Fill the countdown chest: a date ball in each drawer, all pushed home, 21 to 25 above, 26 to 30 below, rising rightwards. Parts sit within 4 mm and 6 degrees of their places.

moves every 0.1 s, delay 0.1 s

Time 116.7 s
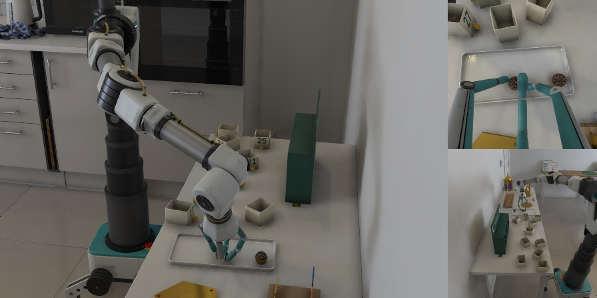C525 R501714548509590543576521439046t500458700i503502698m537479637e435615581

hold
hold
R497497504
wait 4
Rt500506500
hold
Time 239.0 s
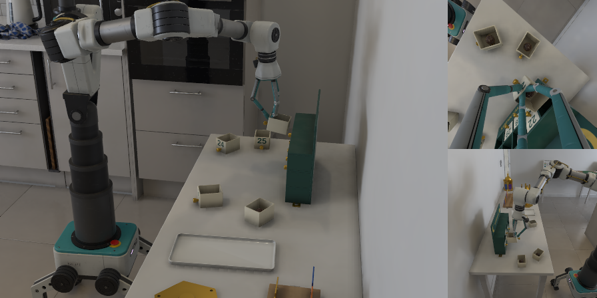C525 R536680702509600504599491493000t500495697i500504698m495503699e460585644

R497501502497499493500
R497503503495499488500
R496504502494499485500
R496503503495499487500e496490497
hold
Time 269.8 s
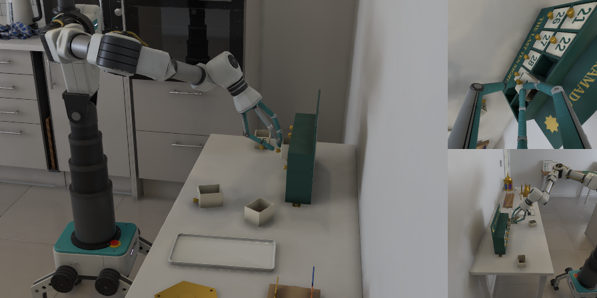C525 R540682651559580489579440486013t500478699i507504700m493504699e431596601

R520499497
R514498498
R506499499
R497499502
R492499503i501503500m499502501
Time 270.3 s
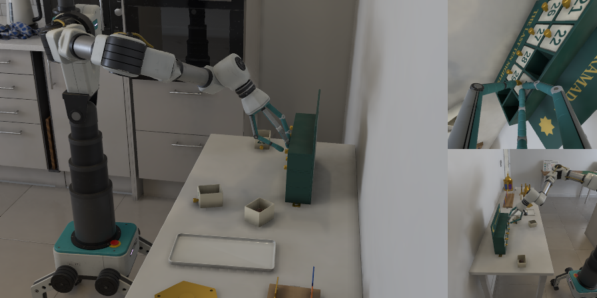C525 R546682650560579489578439487012t500478699i507503699m493503699e434597603

R492499503m499502501
R494498502i500501500
Ri500499500m500499500
Rm500499500
hold
hold
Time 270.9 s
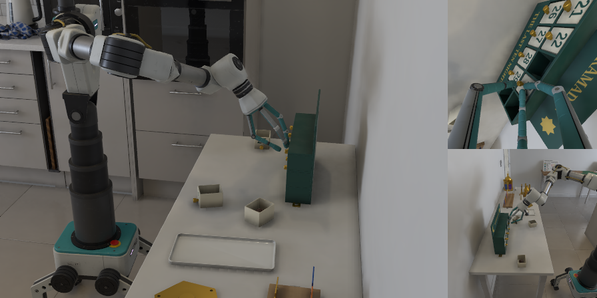C525 R544682651560579489578439487014t500478699i508505699m492504700e433598602

R486499501t500504500i504502500m496503500
R472499500501498502500
R453500492502496505500t500504500e465498475
R439502482503493509500t500504500e449504468
R430504470504490512500t500503499i495497498m505497498
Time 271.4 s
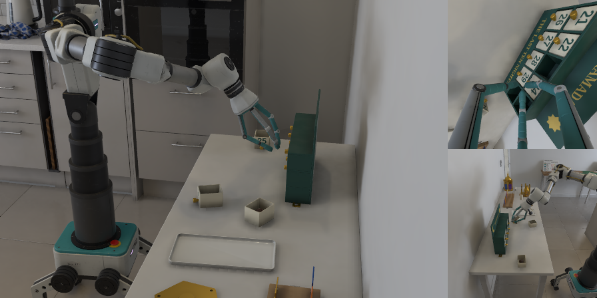C525 R534682649558581492580442488016t500483699i512506699m488507700e428598599

R427506462505488515500t500501500i500501500m499500500
R428505458505486516500t500501500
R429506457505486517500t500501501i503502501
R429507457504486517500
R431509458504486517500
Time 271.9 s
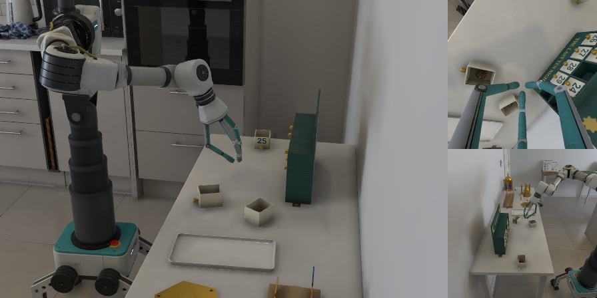C525 R504686633540591506592460500015t500486699i512507699m488507700e400601584

R436515462503488516500e450513492
R444522467502490513500
R461527477500493509500
R477529487
R490521495
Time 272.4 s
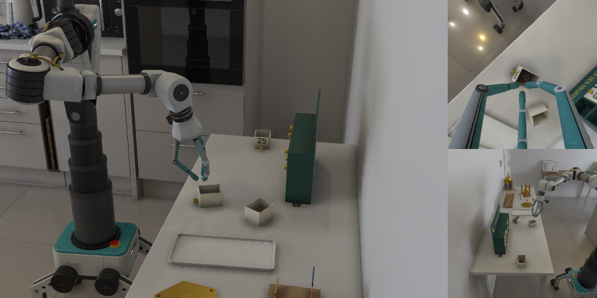C525 R480695618521597514596477513015t500486700i512507699m488507700e379607580

hold
R498503501500500501500
hold
R499499501
hold
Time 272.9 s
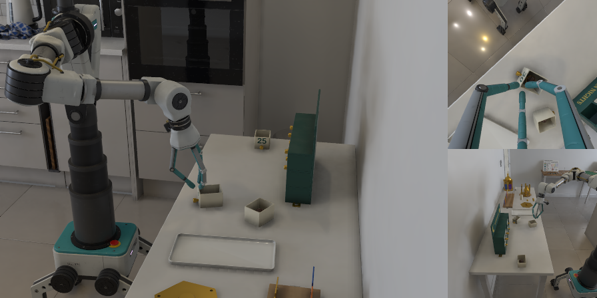C525 R478699617520597514597479514015t500486700i512507699m488507700e379608580

R500500504
R501504509
R502509514
R503512516
R503513514
R501514510
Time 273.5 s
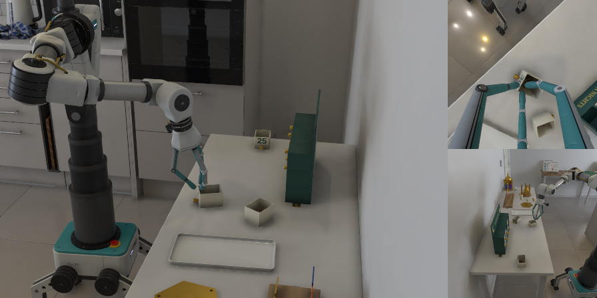C525 R479702621519597514597479514015t500486700i512507699m488507700e382607581

R500514506
R499514503
R500511502
R499506501
hold
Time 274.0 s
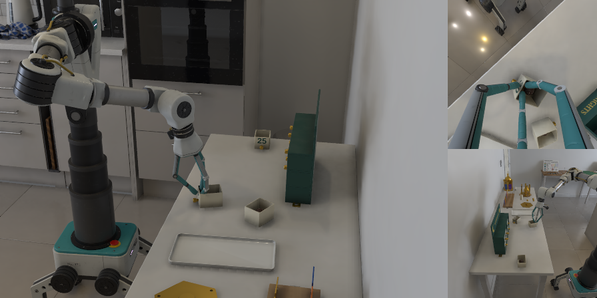C525 R480708623519597514597479514015t500486700i512507699m488507700e385608581

hold
Rt500503500i499498500m501498500
R499500501t500505500i497497500m503497500
Rt500505500m503497500
Rt500501500i496498501m503498501
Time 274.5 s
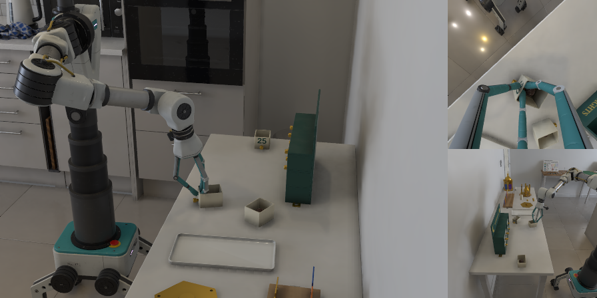C525 R480709623519597514597479514008t500490700i509505699m491505699e385608581

Ri496498500m504498500
Ri495497500m505497500
Rt500502499i498499499m502499499
Rt500518493i480488490m520488490
Rt500533484i462477475m538477475
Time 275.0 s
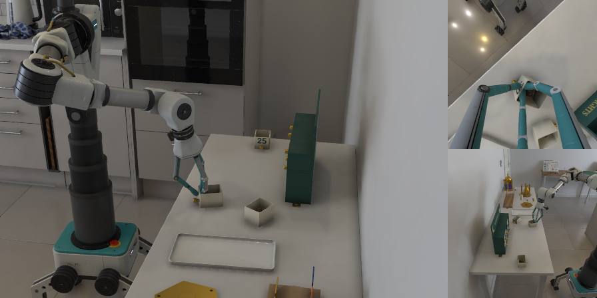C525 R480709623519597514597479514002t500490699i506504700m495504700e385608581

Rt500543476i450471462m550471462
R499497502t500541477i451471463
R499491503497500500500
R501483504493500500500t500538479m548470463
R506473508491502500500
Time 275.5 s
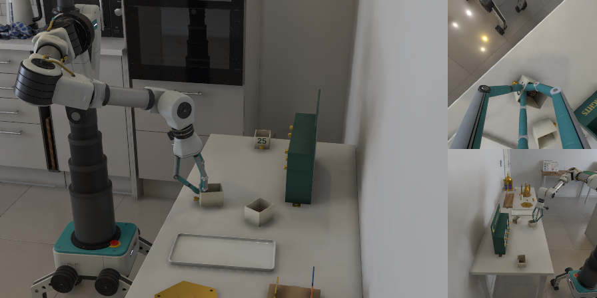C525 R480707623519597512597479514000t500495697i503504698m497504699e385608581

R515466512491505499500
R532470520494509499500
R549478526496513498500
R564486533499517497500e569483520
R571491535500519496500e574485527
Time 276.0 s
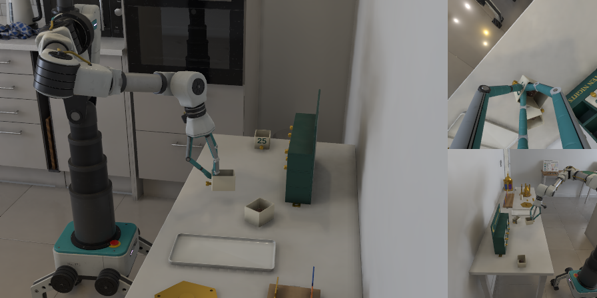C525 R491697629521598501598479506000t500495697i503504698m497504699e396604583

R574493531503519495500e568489529
R573494523505516495500
R561496512506511495500
R547497503506506495500
R527498499
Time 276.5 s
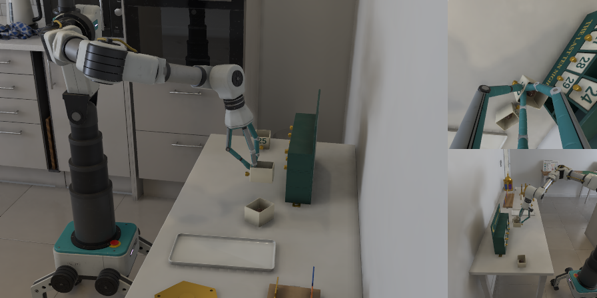C525 R521695639526597500595475482000t500495697i503504698m497504699e423599595

hold
hold
hold
hold
hold
R500496500500501507500
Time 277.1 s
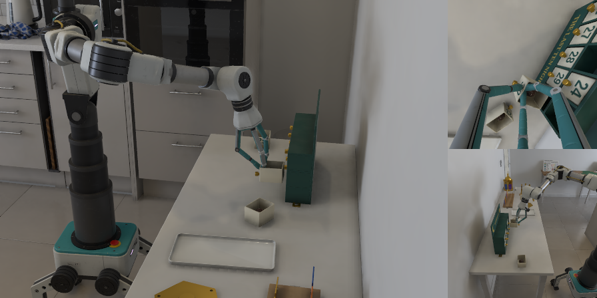C525 R526695639528596503594473480000t500495697i503504698m497504699e426600597

R501494500501501514500
R503493501502501516500
R502494503502501514500
R500495503501501509500
Re509496508
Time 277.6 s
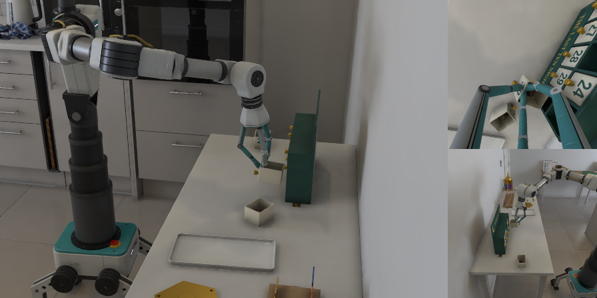C525 R526694639513599504597488479000t500495697i503504698m497504699e433599602

R498498501
R499498501500501500500
hold
R498499500500501499500
R498500500500501496500
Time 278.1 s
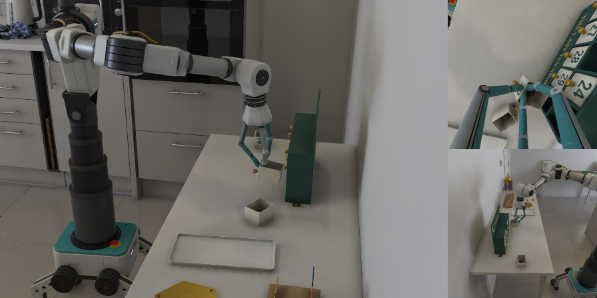C525 R526694639509599504597492478000t500495697i503504698m497504699e435597604

R497501500499501492500
R496503500498501486500
R495504501498500482500
R495502502499500486500
R496500503
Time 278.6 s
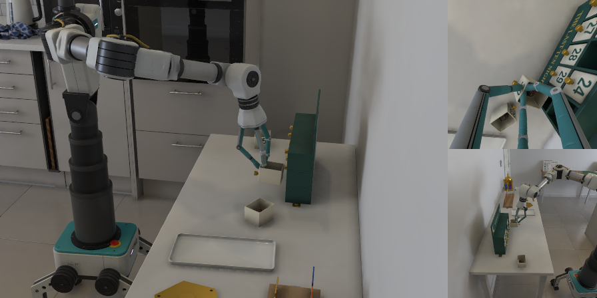C525 R526695638522597502595479477000t500495697i503504698m497504699e429599599

hold
R499499502500500499500
R499499501
hold
hold
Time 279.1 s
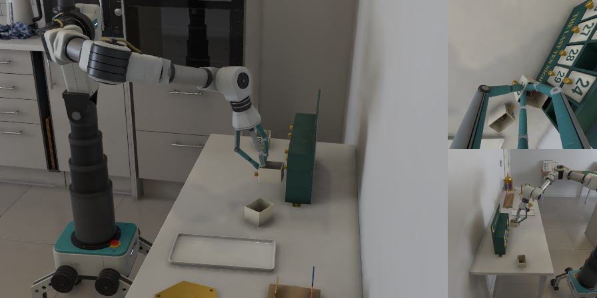C525 R526695639529596502593472477000t500495697i503504698m497504699e425600597

R501496501501500506500
R502494501501500512500
R503493502501500515500
R502494503501500513500
R500495502501500509500
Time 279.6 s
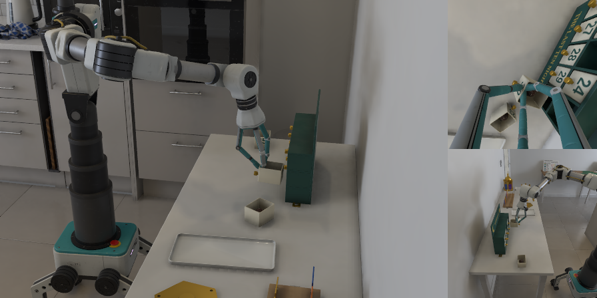C525 R526695638520598503595482477000t500495697i503504698m497504699e430599600

hold
hold
R499499501
Re501497501
R499499501499500499500
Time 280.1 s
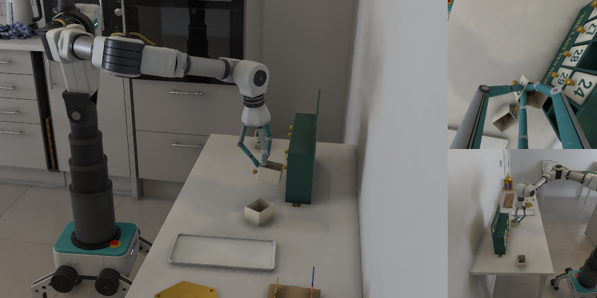C525 R526694639512599504597490476000t500495697i503504698m497504699e434598603

R499499501499500496500
R498500501499500492500
R496502500499500487500
R495503501499500484500
R496502502499499487500
